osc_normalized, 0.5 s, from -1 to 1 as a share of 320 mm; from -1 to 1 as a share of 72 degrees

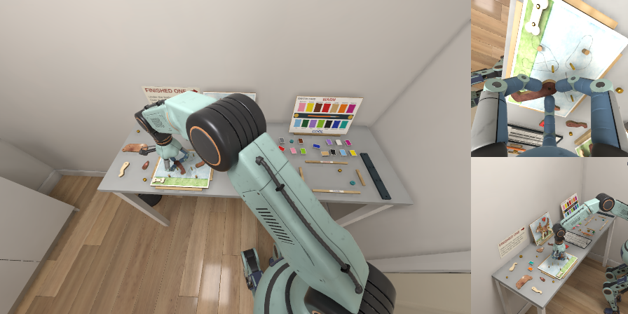R 480 365 75, -1 -1 -100, 92 -38 0, 24, tips 0 -22 132, 16 9 132, -17 10 133. Base. Camera 46 196 665, 57 -12 -81, -21 -98 0

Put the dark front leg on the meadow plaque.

[0.010, 0.037, -0.017, -0.001, 0.000, 0.003, 0.88, 0.000, 0.000, 0.000, 0.000, 0.000, 0.000, 0.000, 0.000, 0.000, 0.000, 0.000, 0.000]
